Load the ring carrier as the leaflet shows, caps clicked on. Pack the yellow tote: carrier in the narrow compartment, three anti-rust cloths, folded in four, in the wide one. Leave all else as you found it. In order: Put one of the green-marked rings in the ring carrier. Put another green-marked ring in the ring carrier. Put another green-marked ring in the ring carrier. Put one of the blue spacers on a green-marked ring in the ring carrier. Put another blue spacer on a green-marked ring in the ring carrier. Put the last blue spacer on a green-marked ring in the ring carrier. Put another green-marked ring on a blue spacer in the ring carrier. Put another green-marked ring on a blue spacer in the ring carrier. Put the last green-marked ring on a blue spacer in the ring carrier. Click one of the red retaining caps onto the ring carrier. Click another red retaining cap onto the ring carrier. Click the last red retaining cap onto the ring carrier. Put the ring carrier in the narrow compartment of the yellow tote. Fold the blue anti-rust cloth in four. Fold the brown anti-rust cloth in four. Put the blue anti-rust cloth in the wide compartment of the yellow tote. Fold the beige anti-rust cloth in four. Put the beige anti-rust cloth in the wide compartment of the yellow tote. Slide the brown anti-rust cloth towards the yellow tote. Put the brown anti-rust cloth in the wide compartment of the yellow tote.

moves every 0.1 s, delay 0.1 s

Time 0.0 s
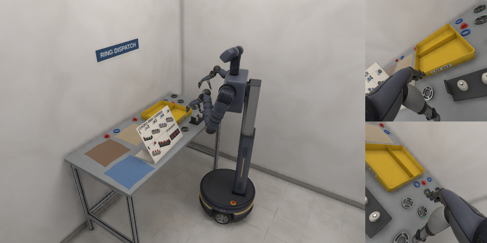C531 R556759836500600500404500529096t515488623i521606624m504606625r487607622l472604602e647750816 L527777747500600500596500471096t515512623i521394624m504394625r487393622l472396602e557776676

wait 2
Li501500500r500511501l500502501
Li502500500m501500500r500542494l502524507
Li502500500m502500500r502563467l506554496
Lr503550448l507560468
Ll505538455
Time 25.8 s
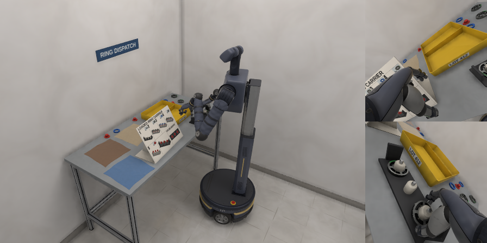C531 R556809806500600500400500503063t515507625i524586626m507585625r490542556l478542551e656764783 L510771720500600500589500454082t515502625i523405626m506404626r490459566l478460559e537770643

R500505499
R500504500
R500499500
hold
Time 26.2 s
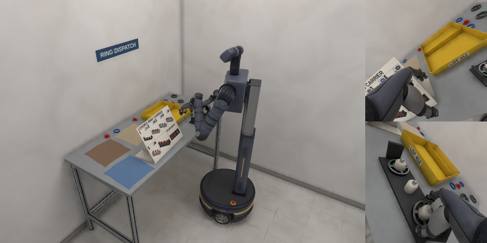C531 R556810806499600500400499503063t515507625i524586626m507585625r490542556l478542551e655764783 L510771720500600500589500454082t515502625i523405626m506404626r490459566l478460559e537770643

hold
hold
hold
hold
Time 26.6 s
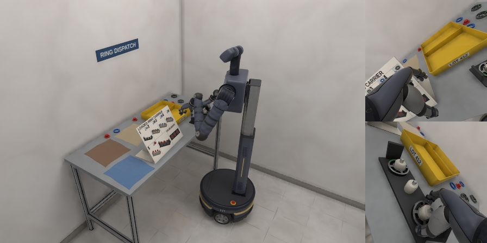C531 R556810806500600500400500503063t515507625i524586626m507585625r490542556l478542551e655764783 L510771720500600500589500454082t515502625i523405626m506404626r490459566l478460559e537770643

R500500500t501517499i498492500r500501499
Rt500508500i499496500m500496500
Rt500499500i501500500m500501500r500499500
Rt500498500i501502500m500502500r500499500
Rt500497500i500503500m500503500
Rt500497500i500504500m500504500
Rt500494500i500507500m500508500r500499502l500499502
Ri500506500r500499506l500499503
Ri499503500r500499505l501497504
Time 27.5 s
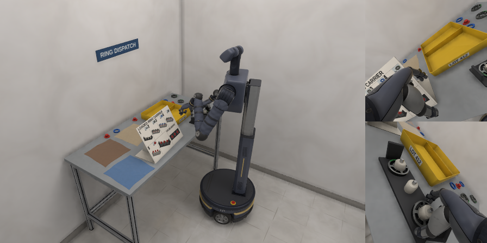C531 R556810806500600500400500503075t515502625i525592626m507591626r490541556l478541551e655764783 L510771720500600500589500454082t515502625i523405626m506404626r490459566l478460559e537770643

Ri499501500l501499505
Rr500500502
Rr500500502l500500503
Rr500500502
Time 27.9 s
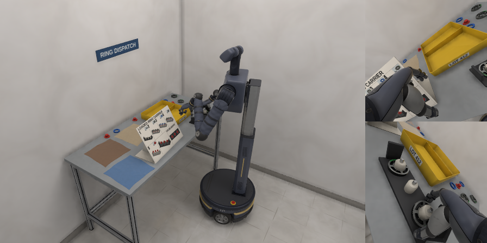C531 R556810806500600500400500503082t515498625i524595626m507595625r490540562l479539557e655764783 L510771720500600500589500454082t515502625i523405626m506404626r490459566l478460559e537770643

Rr500500502l500500502
Rr500500502
Rr500500502
R500495500
R500488500
R500478500
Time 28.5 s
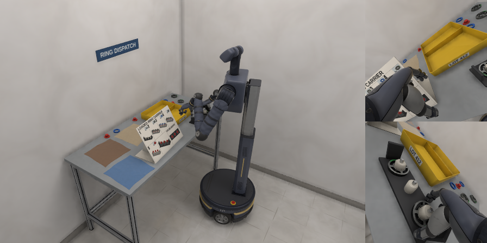C531 R556809806500600500400500503082t515498625i524595626m507595625r490540566l478539560e656764783 L510771720500600500589500454082t515502625i523405626m506404626r490459566l478460559e537770643

R500467500t500499500i500501500m500501500
R499460506500501500500
R496458514500502500500
R491468528500505499500
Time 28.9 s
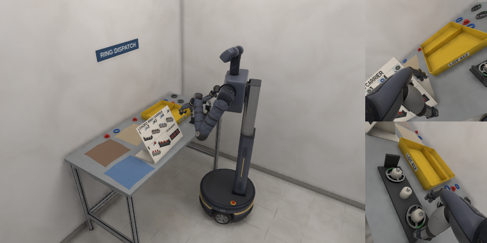C531 R556796807499600500400499504083t515498625i524596626m507596626r490540566l478539560e655763788 L510771720500600500589500454082t515502625i523405626m506404626r490459566l478460559e537770643

R487485541500509499500e477504523
R485498549499511500500
R484502550500510500500
R484502550501510500500
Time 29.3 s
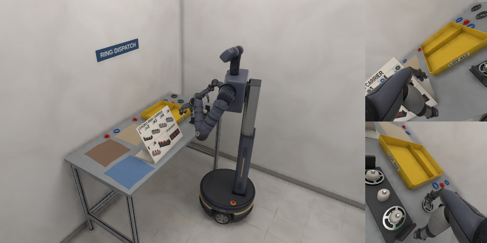C531 R551788822500600499401500515084t515497625i524596626m507596625r490540566l478539560e647764798 L510771720500600500589500454082t515502625i523405626m506404626r490459566l478460559e537769643

R485502550501511500500
R485502550500511500500
R484501550500510500500
R485503549501511500500
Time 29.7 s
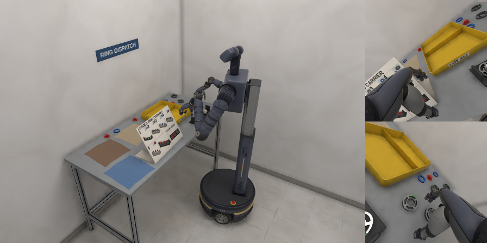C531 R544789844500600499405501530084t515497625i524596626m507596625r490540566l478539560e636763807 L510771720500600500589500454082t515502625i523405626m506404626r490459566l478460559e537769643

R485506548501511500500
R488515538501511500500
R493527522501510500500
R498530509501508500500
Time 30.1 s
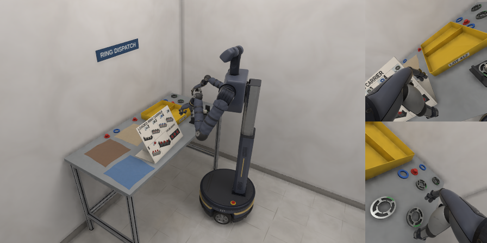C531 R538792864501600499411501545084t515497625i524596626m507596625r490540566l478539560e625762814 L510771720500600500589500454082t515502625i523405626m506404626r490459566l478460559e537769643

R500523501501505501500
R500514499
R500507499501501500500
hold
